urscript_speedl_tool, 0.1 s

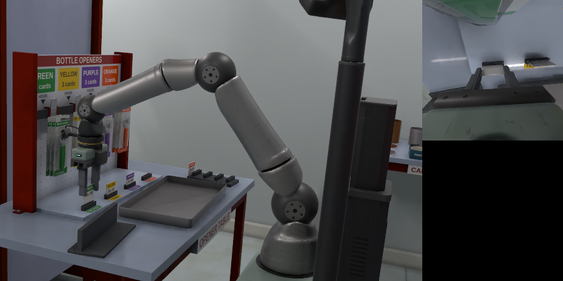R -307 431 1370, 0 100 0, 33 0 94, 49. Base. Camera 1279, 1 19 98, 100 -7 0

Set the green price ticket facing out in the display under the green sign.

speedl(in_tool([0.007, 0.001, 0.027, 0.00, 0.00, 0.00]), a=5)
rq_move(165)
set_base([0.000, 0.000, 0.00])
